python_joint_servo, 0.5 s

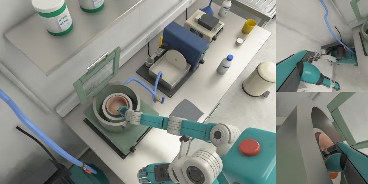R joints 35 25 0 39 -12 -36 45, 419 -390 180, 14 -14 -98, 69 -70 20, 0, tips 11 26 81, 14 34 83, 3 30 79, -7 29 81, -18 32 72. L joints 133 -1 -63 62 81 -116 62, 299 -36 662, 0 0 -100, -100 0 0, 63, tips 10 8 81, 14 -69 82, 3 -70 83, -8 -70 80, -19 -69 68. Torso joints 612. Camera 347 14 1209, -3 -46 -89, -100 5 0
right.servo_j([0.618, 0.444, 0.003, 0.688, -0.204, -0.634, 0.781])
right.gripper.move(0.000)
right.move_thumb(0.011, 0.026, 0.081)
right.move_index(0.014, 0.034, 0.083)
right.move_middle(0.003, 0.030, 0.079)
right.move_ring(-0.007, 0.029, 0.081)
right.move_little(-0.018, 0.032, 0.072)
left.servo_j([2.316, -0.011, -1.108, 1.078, 1.420, -2.018, 1.077])
left.gripper.move(0.063)
left.move_thumb(0.010, 0.008, 0.081)
left.move_index(0.014, -0.069, 0.082)
left.move_middle(0.003, -0.070, 0.083)
left.move_ring(-0.008, -0.070, 0.080)
left.move_little(-0.019, -0.069, 0.068)
torso.move(0.612)

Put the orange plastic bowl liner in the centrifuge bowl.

right.servo_j([0.579, 0.454, 0.012, 0.791, -0.182, -0.698, 0.762])
right.gripper.move(0.023)
right.move_thumb(0.011, 0.010, 0.082)
right.move_index(0.013, 0.051, 0.082)
right.move_middle(0.000, 0.044, 0.081)
right.move_ring(-0.007, 0.047, 0.081)
right.move_little(-0.018, 0.051, 0.071)
left.servo_j([2.317, -0.005, -1.106, 1.086, 1.423, -2.021, 1.080])
